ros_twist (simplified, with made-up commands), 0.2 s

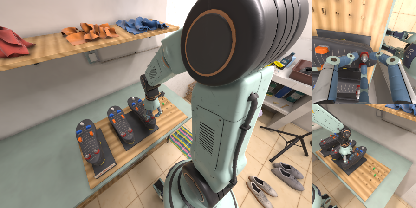R 357 -49 185, 0 0 -100, -93 37 0, 31, tips 0 -24 146, 20 12 146, -21 12 147. Base. Camera 35 163 714, 53 -40 -75, -60 -80 0

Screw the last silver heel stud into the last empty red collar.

twist: {linear: {x: 0.000, y: 0.000, z: 0.000}, angular: {x: -0.01, y: 0.01, z: 0.05}}
gripper: {position: 0.031}
thumb: {thumb_x: 0.000, thumb_y: 0.000, thumb_z: 0.000}
index: {index_x: 0.000, index_y: 0.000, index_z: 0.000}
middle: {middle_x: 0.000, middle_y: 0.000, middle_z: 0.000}
cmd_vel: {linear: {x: 0.000, y: 0.000}, angular: {z: 0.00}}
